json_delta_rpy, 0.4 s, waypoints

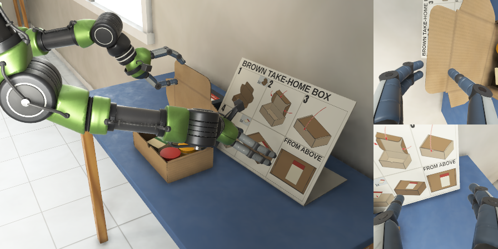R 692 -197 982, 81 9 -57, 11 -99 0, 126, tips 0 -73 145, 12 72 146, -12 72 146. L 566 86 1093, 94 3 -33, -33 -8 -94, 48, tips 0 33 146, 12 -32 147, -12 -32 147. Base. Camera 282 -988 1528, 25 84 -49, 96 -29 -1

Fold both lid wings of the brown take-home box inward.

{"right": {"position": {"x": -3.1, "y": 13.9, "z": -0.1}, "thumb": {"thumb_x": 0.0, "thumb_y": -0.6, "thumb_z": -0.3}, "index": {"index_x": 0.0, "index_y": 0.1, "index_z": -0.1}, "middle": {"middle_x": 0.0, "middle_y": 0.1, "middle_z": -0.1}}, "left": {"position": {"x": 18.0, "y": 4.3, "z": -3.8}, "grip": 0.41, "thumb": {"thumb_x": 0.0, "thumb_y": 2.0, "thumb_z": 0.0}, "index": {"index_x": 0.0, "index_y": -2.0, "index_z": 0.0}, "middle": {"middle_x": 0.0, "middle_y": -2.0, "middle_z": 0.0}}, "base": {"forward": 0.2, "left": 0.2, "turn_left": 0.0}}
